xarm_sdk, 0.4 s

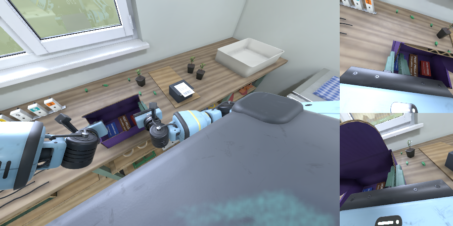R 530 -112 145, 99 -4 -14, -4 -100 -3, 2. L 526 108 145, 81 1 -58, 1 -100 1, 12. Base. Head -32 53. Camera 148 -39 560, 51 -32 -80, -53 -85 0
right.set_servo_cartesian([530.3, -111.6, 145.0, -166.4, -81.5, -15.9])
right.set_gripper_position(15)
left.set_servo_cartesian([526.3, 108.1, 144.6, 179.4, -54.6, 1.3])
left.set_gripper_position(92)
base.move(0.0, 0.0, 0.0)
head.move(-31.8, 53.2)

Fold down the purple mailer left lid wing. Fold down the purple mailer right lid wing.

right.set_servo_cartesian([531.8, -111.6, 144.6, -169.7, -81.9, -13.0])
right.set_gripper_position(0)
left.set_servo_cartesian([483.1, 108.4, 179.0, 181.7, -52.5, -3.7])
left.set_gripper_position(309)
base.move(0.2, -0.1, 0.0)
